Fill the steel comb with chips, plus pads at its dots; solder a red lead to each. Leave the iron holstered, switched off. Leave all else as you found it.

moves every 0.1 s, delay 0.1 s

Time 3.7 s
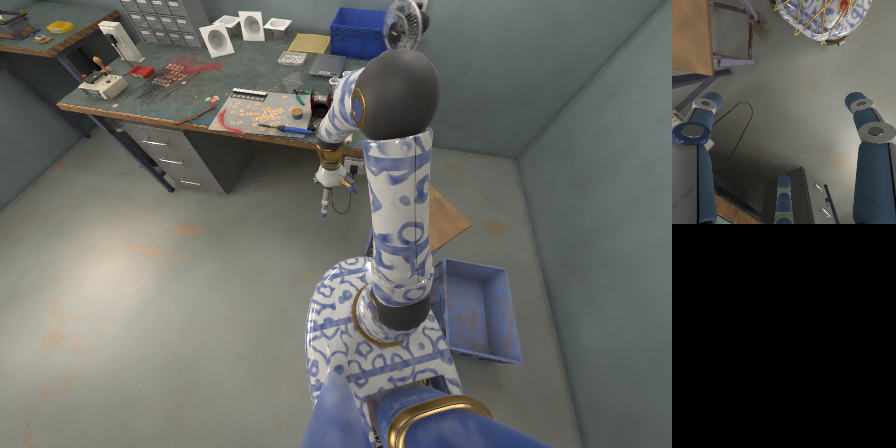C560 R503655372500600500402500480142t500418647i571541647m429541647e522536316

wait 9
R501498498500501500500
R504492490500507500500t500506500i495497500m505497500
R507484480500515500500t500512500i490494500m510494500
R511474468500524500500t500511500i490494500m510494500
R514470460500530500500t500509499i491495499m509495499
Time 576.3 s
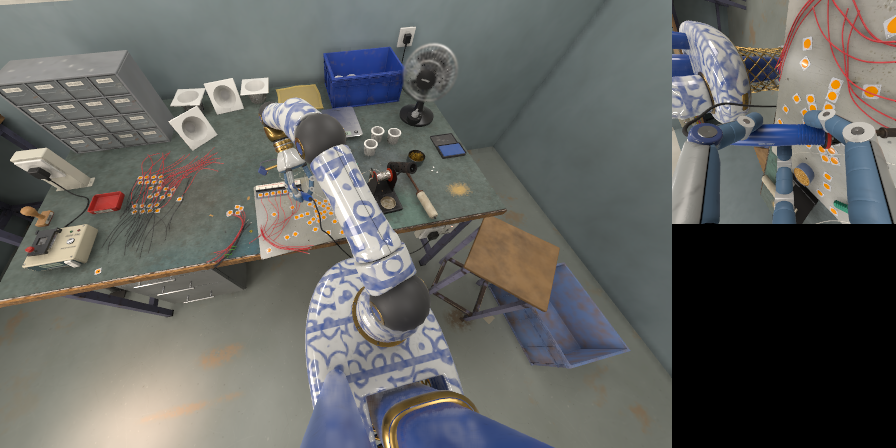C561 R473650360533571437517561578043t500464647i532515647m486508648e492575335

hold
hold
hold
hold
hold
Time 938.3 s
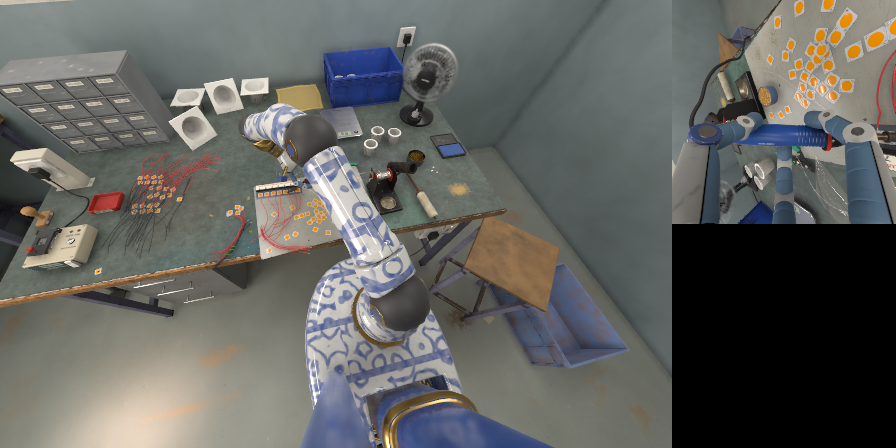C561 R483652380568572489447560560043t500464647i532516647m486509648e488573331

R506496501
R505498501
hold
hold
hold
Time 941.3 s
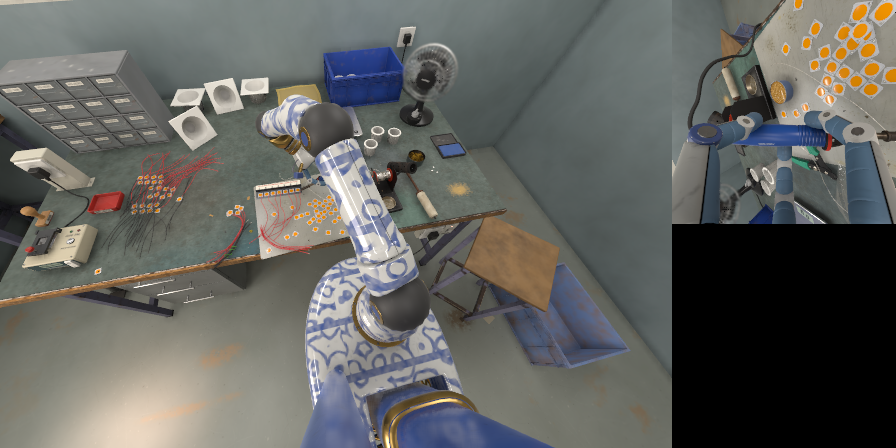C561 R495652382568572489447560560043t500464647i532516647m486509648e495568332

R500501500
hold
R500500500
hold
hold
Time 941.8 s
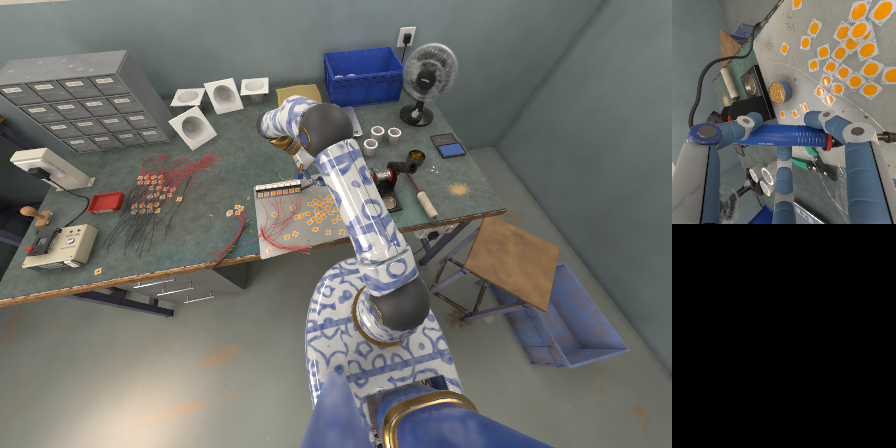C561 R495653382568572489447560560043t500464647i532516647m486509648e495568332

R501499499
hold
hold
hold
hold
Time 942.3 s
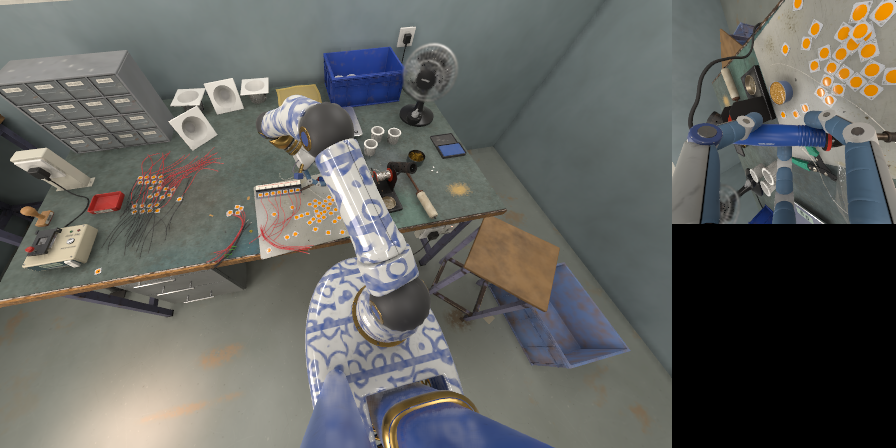C561 R495652382568572489447560560043t500464647i532516647m486509648e495568332

hold
hold
hold
hold
hold
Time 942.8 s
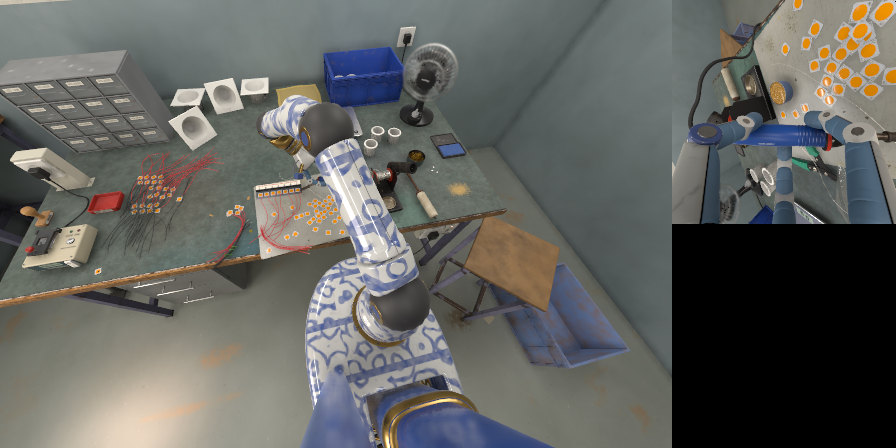C561 R495652382568572489447560560043t500464647i532516647m486509648e495568332

hold
hold
hold
hold
hold
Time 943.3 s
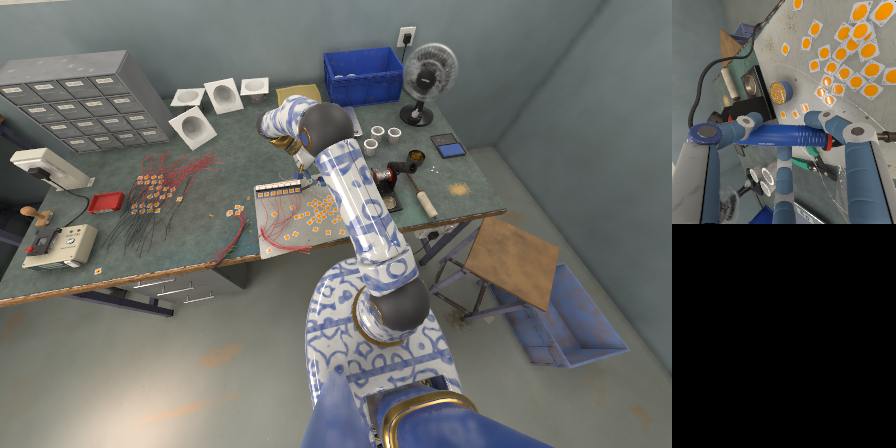C561 R495652382568572489447560560043t500464647i532516647m486509648e495568332

hold
hold
hold
hold
hold
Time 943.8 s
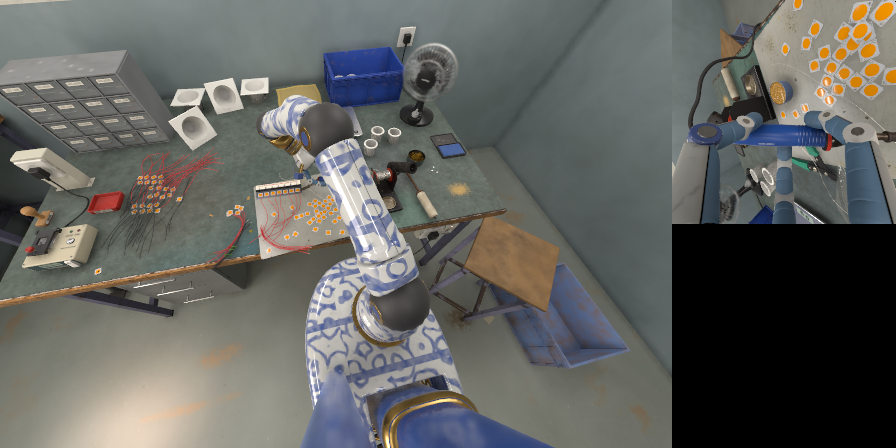C561 R495652382568572489447560560043t500464647i532516647m486509648e495568332

hold
hold
hold
hold
hold
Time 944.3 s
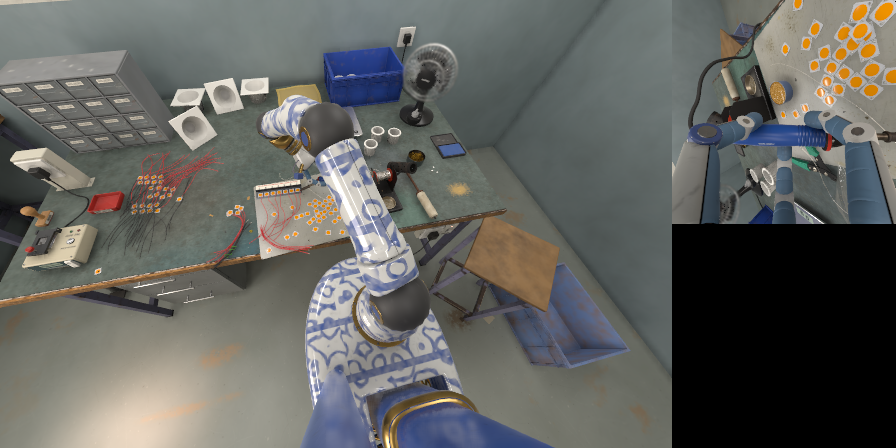C561 R495652382568572489447560560043t500464647i532516647m486509648e495568332

hold
hold
hold
hold
hold
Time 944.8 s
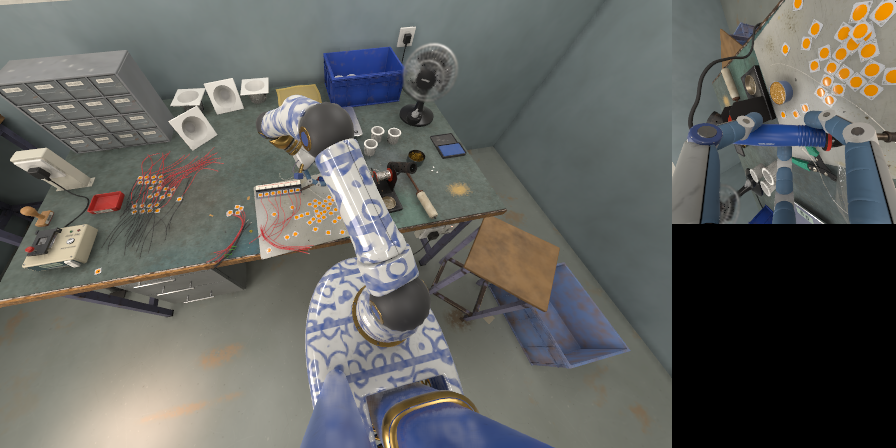C561 R495652382568572489447560560043t500464647i532516647m486509648e495568332

hold
hold
hold
hold
hold
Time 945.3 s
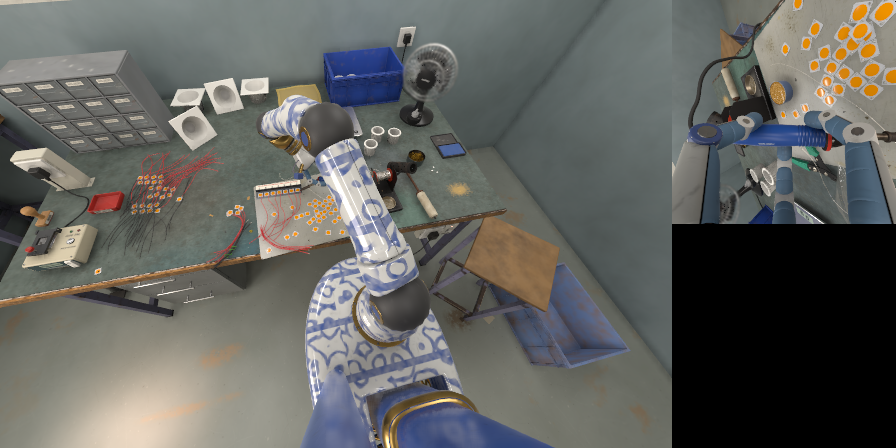C561 R495652382568572489447560560043t500464647i532516647m486509648e495568332

hold
hold
hold
hold
hold
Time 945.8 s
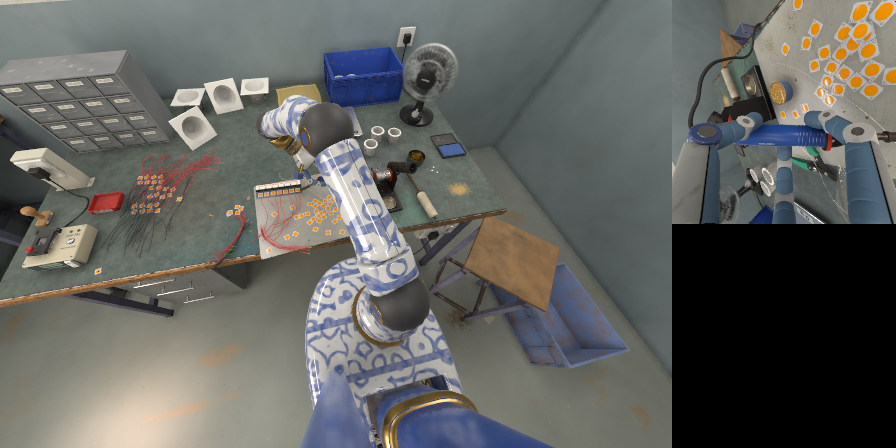C561 R495652382568572489447560560043t500464647i532516647m486509648e495568332

hold
hold
hold
R500497500
R501494500
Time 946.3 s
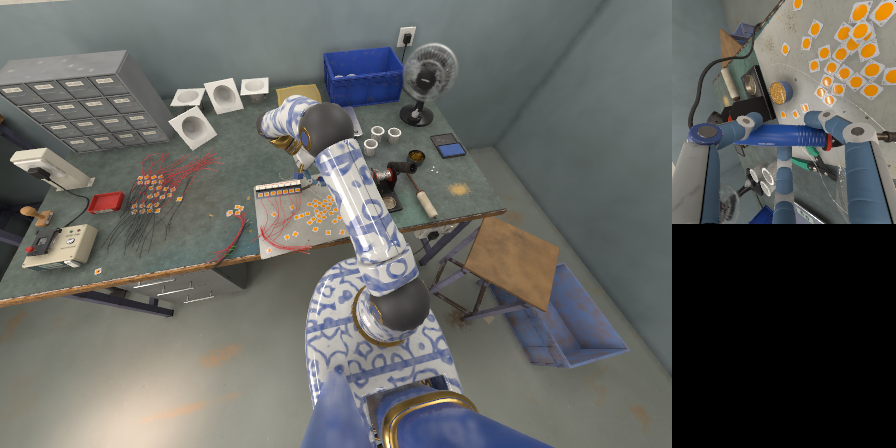C561 R495652382568572489447560560043t500464647i532516647m486509648e495568332

R503494500
R506496501
hold
R502499500
hold
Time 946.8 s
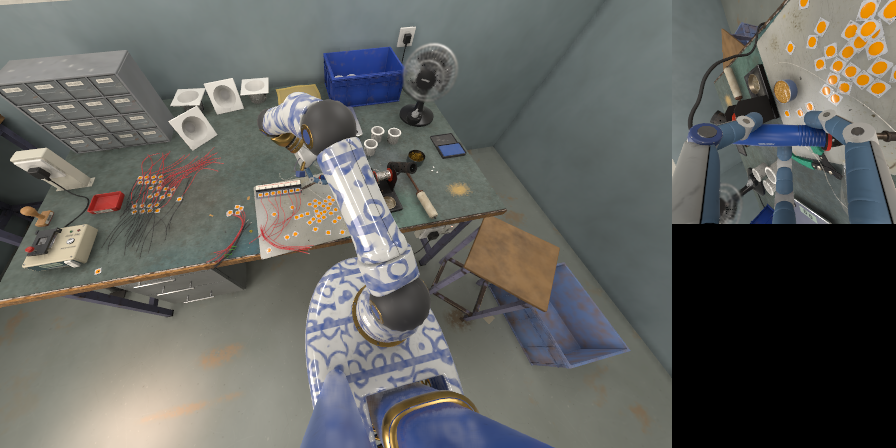C561 R496650382568572489447560560043t500464647i532516647m486509648e496567332

hold
hold
hold
hold
hold
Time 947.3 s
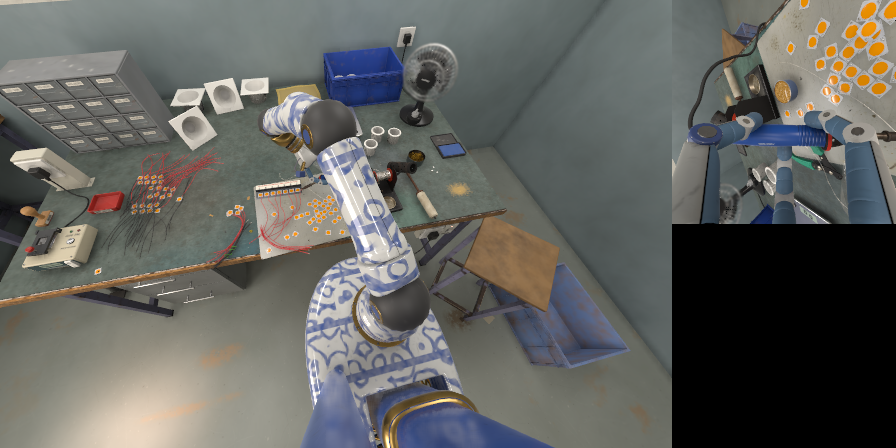C561 R496650382568572489447560560043t500464647i532516647m486509648e496567332

hold
hold
hold
hold
hold
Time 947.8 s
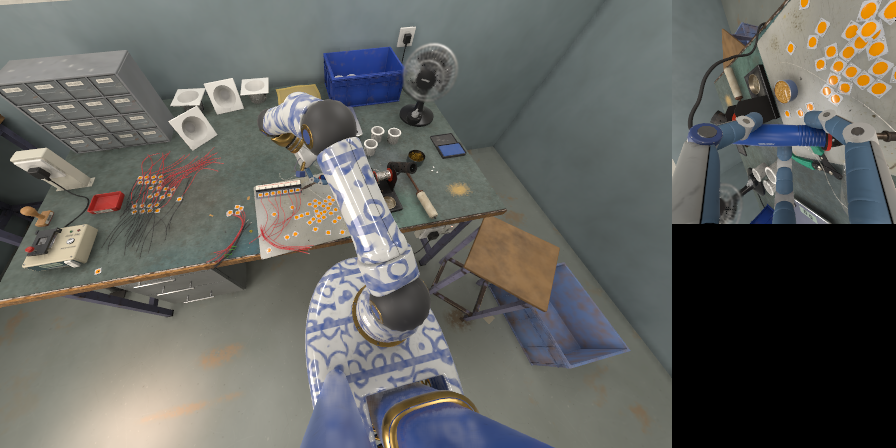C561 R496650382568572489447560560043t500464647i532516647m486509648e496567332

R499503499
R498505498
R498505498
hold
hold
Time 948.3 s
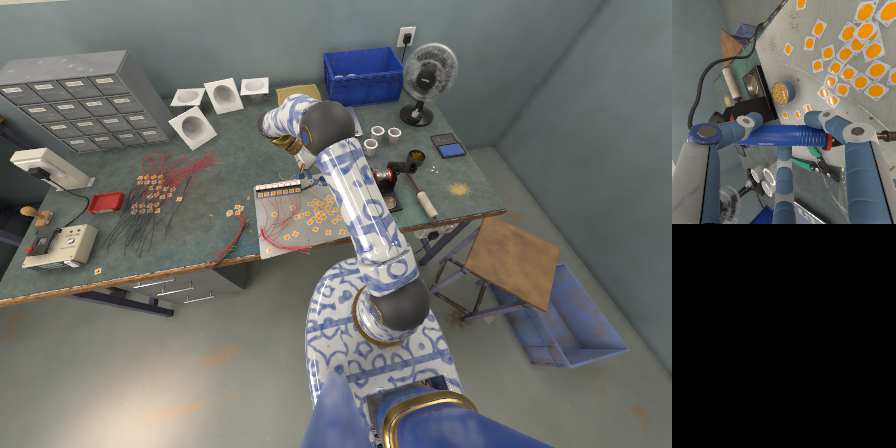C561 R496652382568572489447560560043t500464647i532516647m486509648e496567332

R500500500
R499500500
hold
R499499499
R499499499
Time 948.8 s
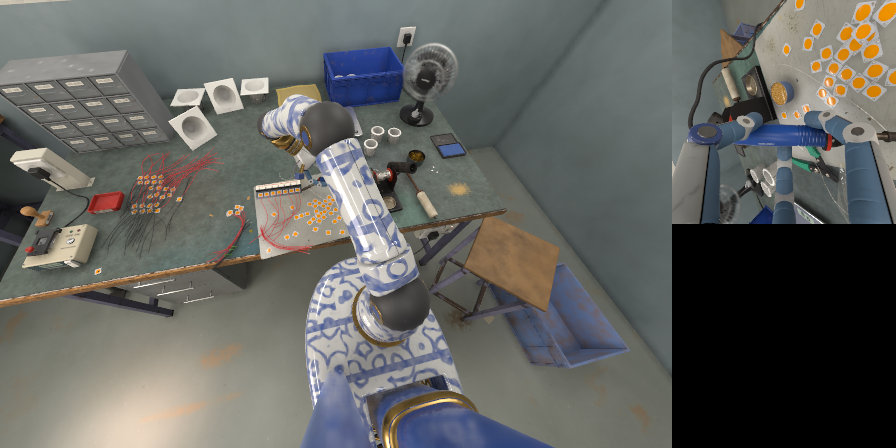C561 R496652382568572489447560560043t500464647i532516647m486509648e496568332

hold
hold
hold
R500500500
hold
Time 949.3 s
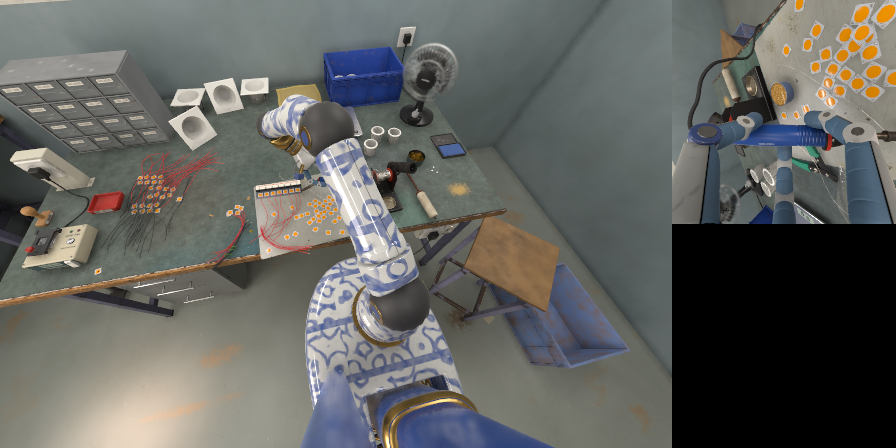C561 R495652382568572489447560560043t500464647i532516647m486509648e495567332

hold
hold
R500498500
R500496500
R496496500
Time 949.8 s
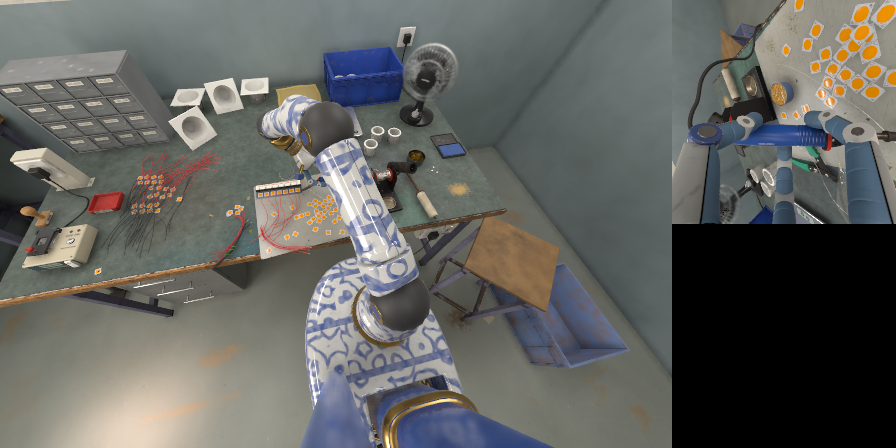C561 R495652382568572489447560560043t500464647i532516647m486509648e495567332

R493498500
R494502500
R498503500
hold
R501500500
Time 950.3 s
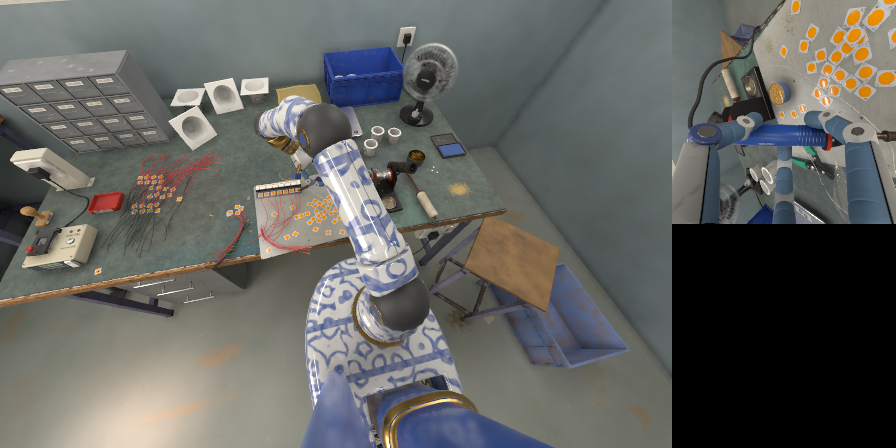C561 R493652382568572489447560560043t500464647i532516647m486509648e494568332

R501500500
R501500500
R501500500
R501499500
R502499500
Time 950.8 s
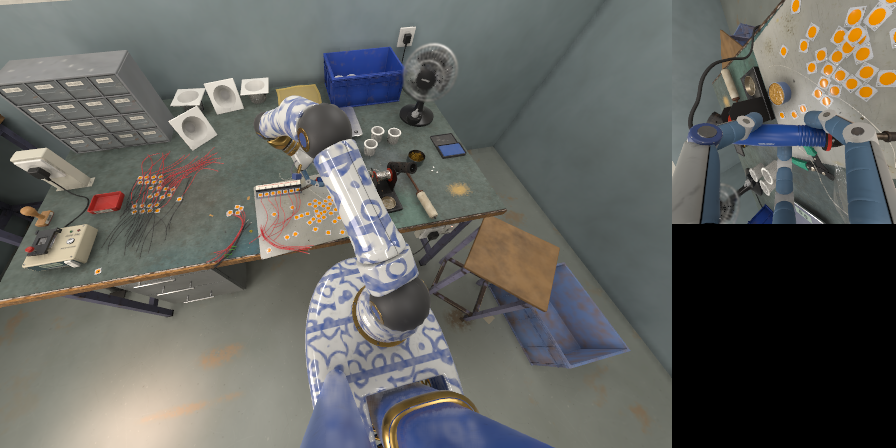C561 R493652382568572489447560560043t500464647i532516647m486509648e494568332

hold
hold
hold
hold
hold
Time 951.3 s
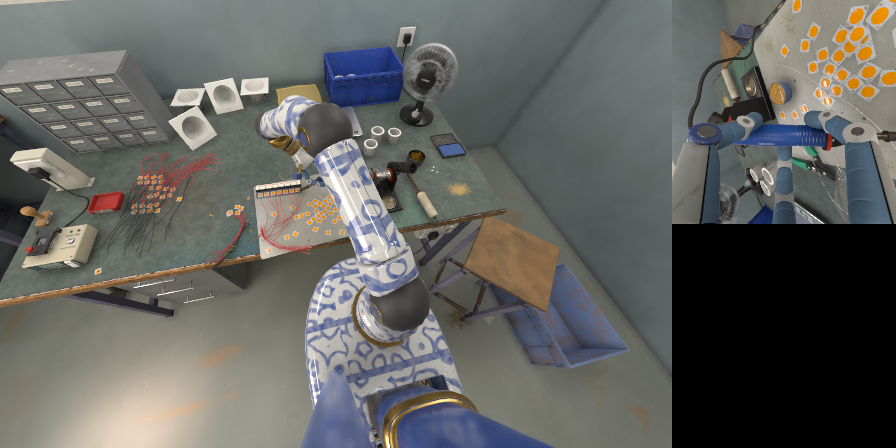C561 R494652382568572489447560560043t500464647i532516647m486509648e495568332

hold
hold
hold
R501500500
hold
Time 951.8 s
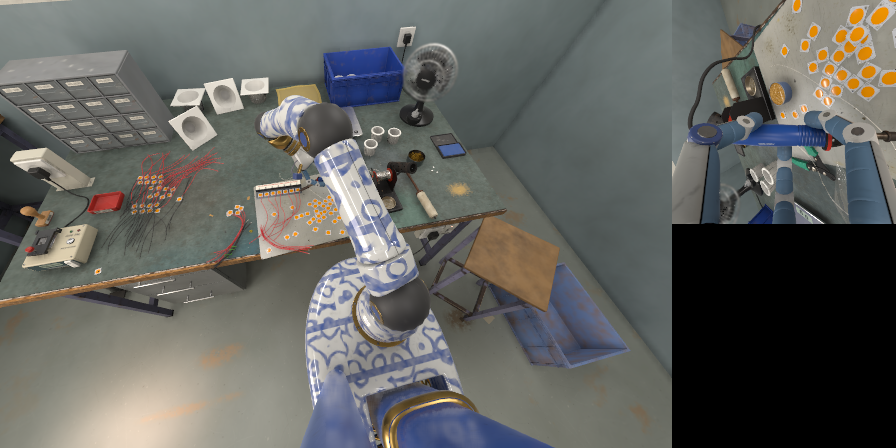C561 R494652382568572489447560560043t500464647i532516647m486509648e495568332

hold
hold
hold
hold
hold
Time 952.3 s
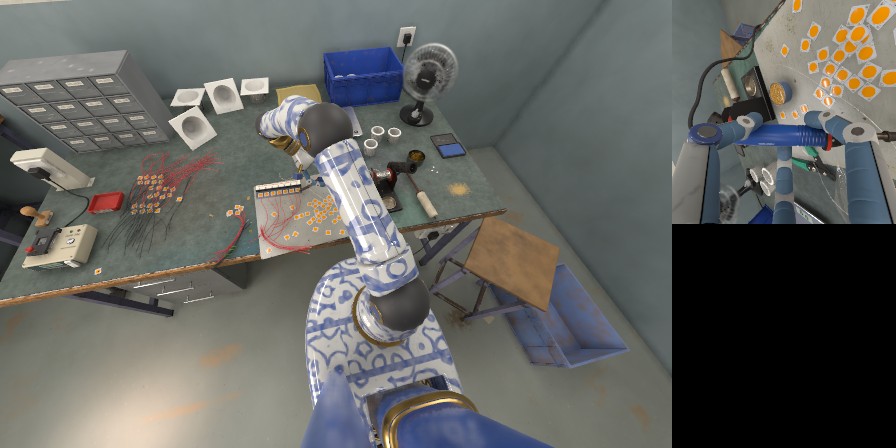C561 R494652382568572489447560560043t500464647i532516647m486509648e495568332

R500498500
R500496500
hold
hold
hold
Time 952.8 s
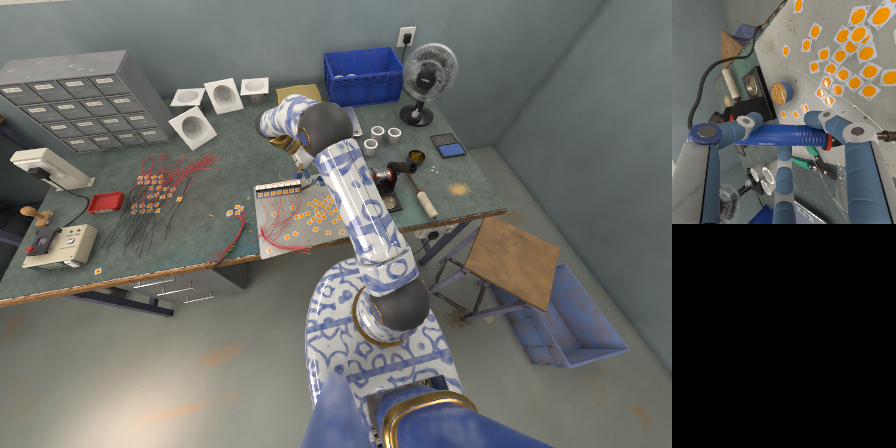C561 R494651382568572489447560560043t500464647i532516647m486509648e495568332

R506491494500505500500
R515482487500510499500
R527477480500515499500
R536476476499518499500
R543478474499519500500
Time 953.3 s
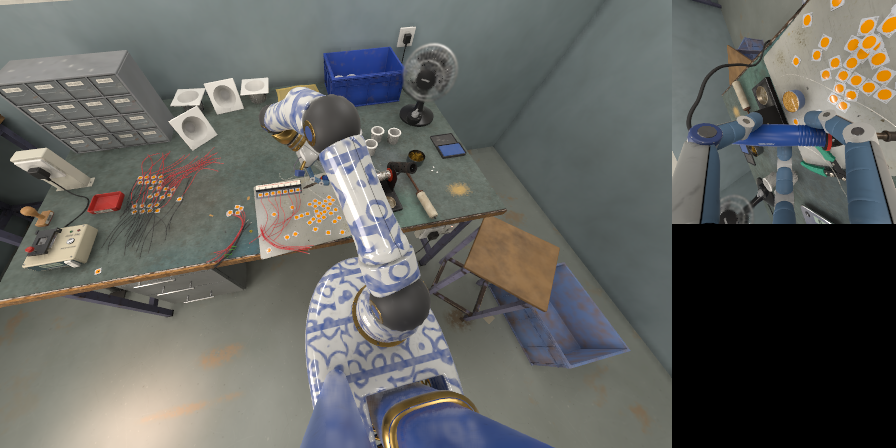C561 R500646377567572481455560566043t500464647i532516647m486509648e499562330

R547482473499519500500
R545489469499524499500
R542495466499529499500
R538500465499533499500
R535503466499535499500
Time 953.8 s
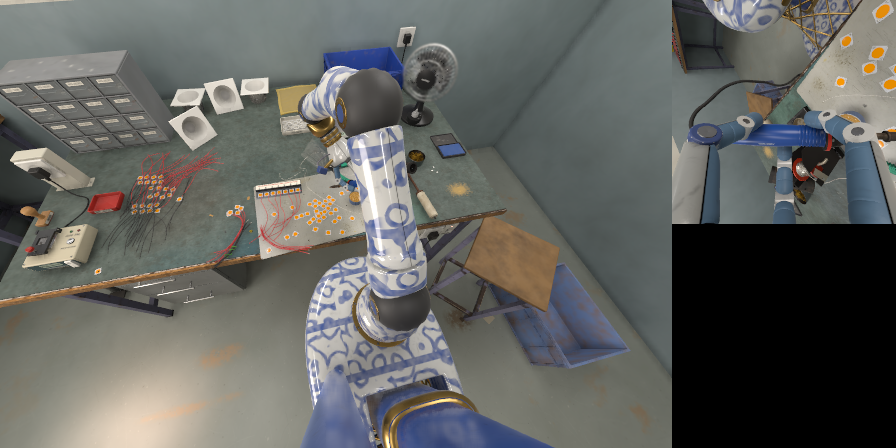C561 R522638361555571456484560578043t500464647i532516647m486509648e513551324

R527511474499528500500
R518517484500517501500
R509517493500508500500
R503512497
hold
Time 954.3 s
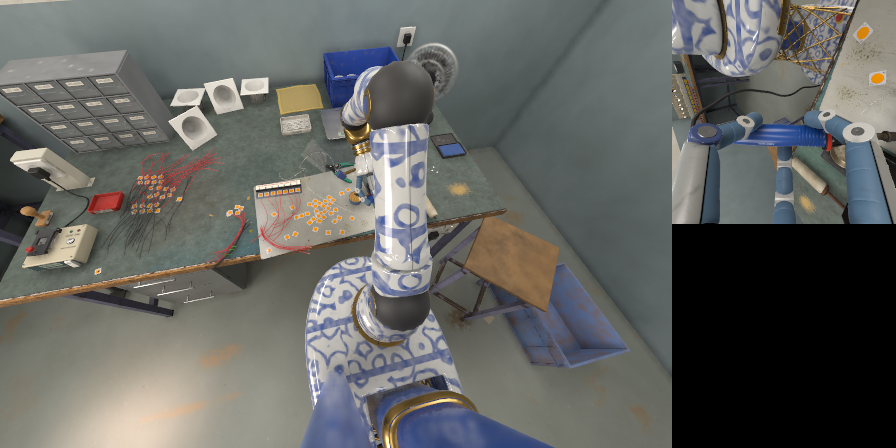C561 R533644349533571438516561578043t500464647i532516647m486509648e521549325

R500501500
hold
hold
hold
hold
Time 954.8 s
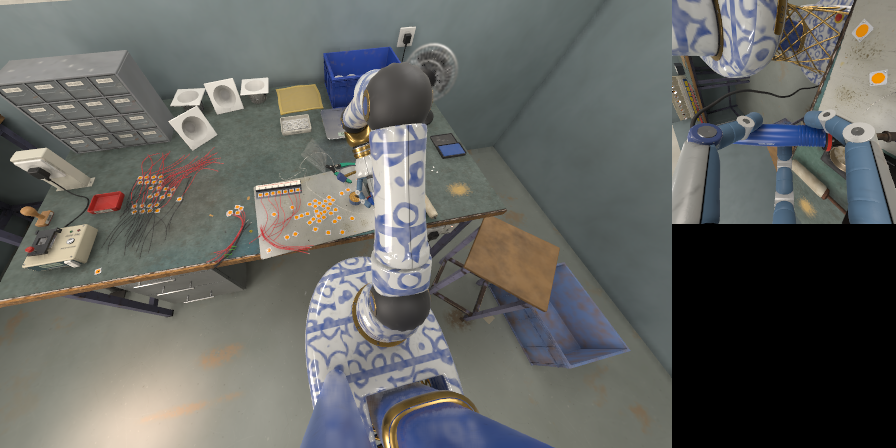C561 R533646349533571438517561578043t500464647i532516647m486509648e521550325

hold
hold
hold
hold
hold
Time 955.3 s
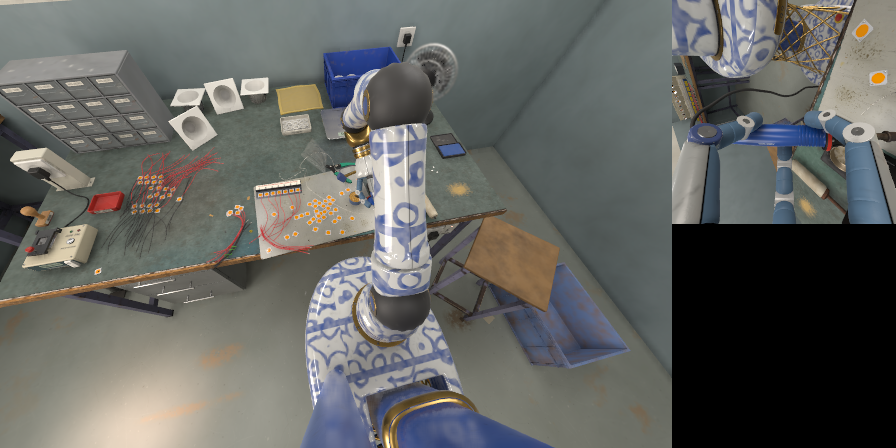C561 R533646349533571438517561578043t500464647i532516647m486509648e521550325

hold
R502493498
R504487494
R511488482
R518496472
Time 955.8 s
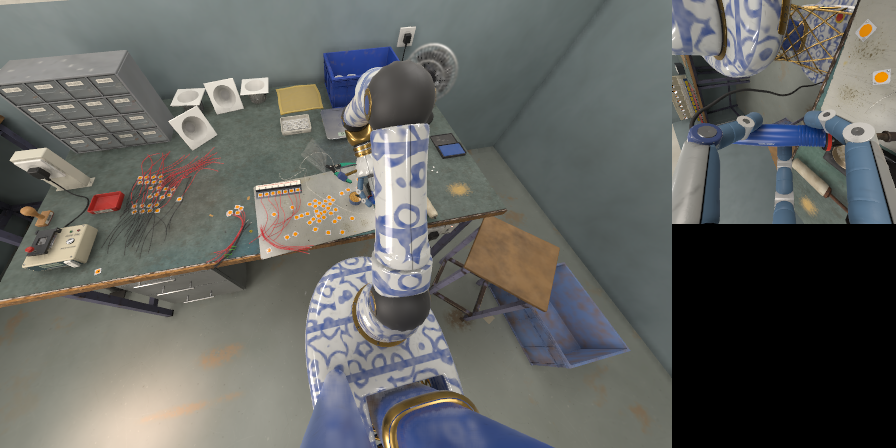C561 R534643348533571438517561578043t500464647i532516647m486509648e521548323

R521507468
R518516471
R512521481
R506520491
R502514497
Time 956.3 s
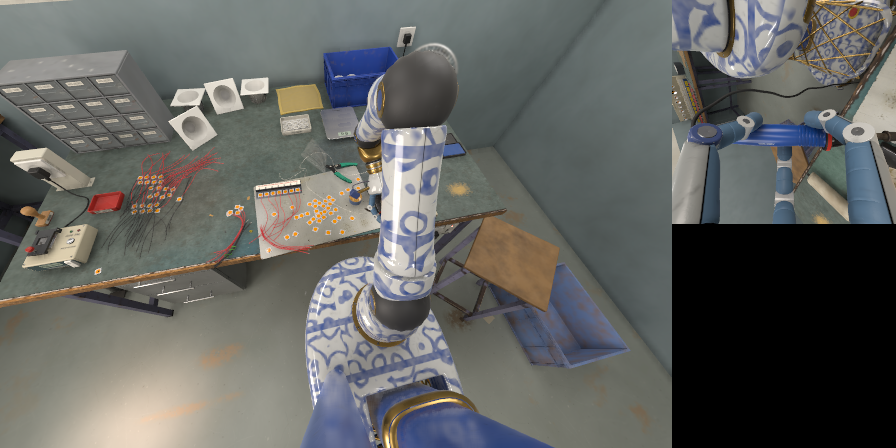C561 R542648334533571438517561578043t500464647i532516647m486509648e524544318

R500508500
hold
hold
hold
hold
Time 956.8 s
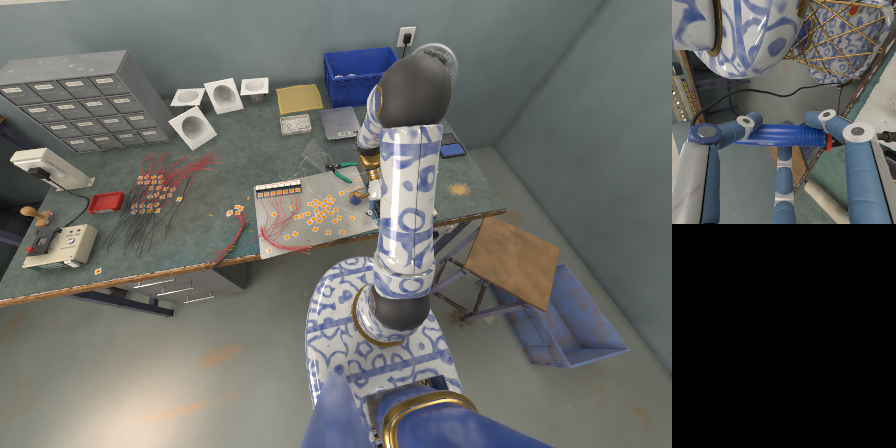C561 R543652333533571438517561578043t500464647i532516647m486509648e524545320

hold
hold
hold
hold
hold
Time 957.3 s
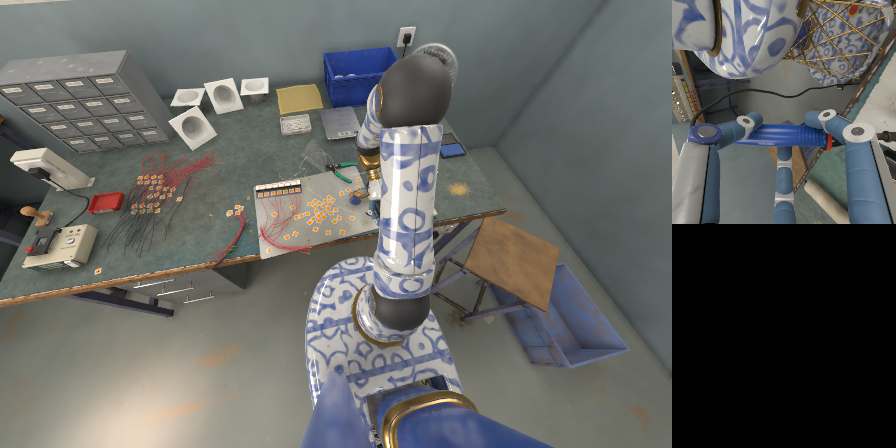C561 R543652333533571438517561578043t500464647i532516647m486509648e524545320

hold
hold
hold
hold
hold
